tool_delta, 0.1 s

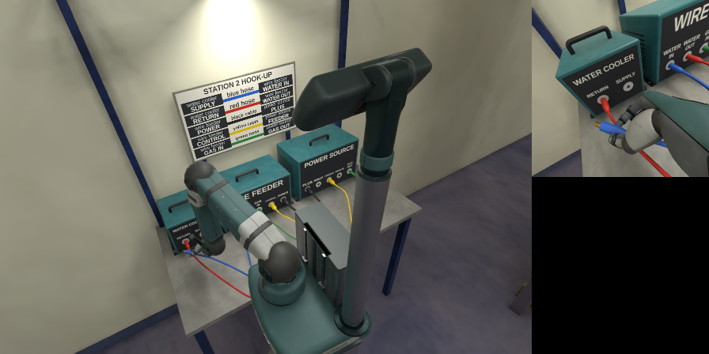R -432 1011 833, -79 61 -6, 19 34 92, 3, tips 14 35 124, 16 62 125, 6 45 63. Base. Camera 1977, -6 59 80, 100 10 0

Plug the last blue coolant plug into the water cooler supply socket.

R496518491497509517497t504515496i502485495m500500500 B500500500
